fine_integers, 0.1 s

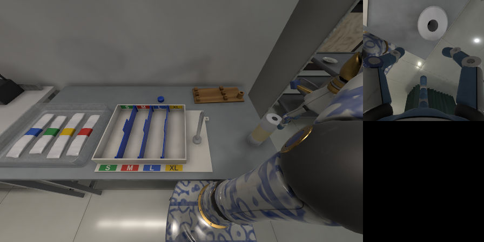R 262 -247 229, -1 0 -100, 0 -100 0, 87, tips 0 -52 147, 45 26 147, -45 26 146. Base. Head 0 52. Camera 16 151 569, 62 0 -78, 0 -100 0
26217,-24708,22892,-31399,2,137,8699,0,-5176,14676,4455,2556,14650,-4452,2561,14637,0,0,0,7,9003

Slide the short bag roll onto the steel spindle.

26513,-24656,22861,-31409,-3,135,8758,0,-5129,14673,4408,2559,14639,-4480,2584,14638,-1,-6,0,-18,8983
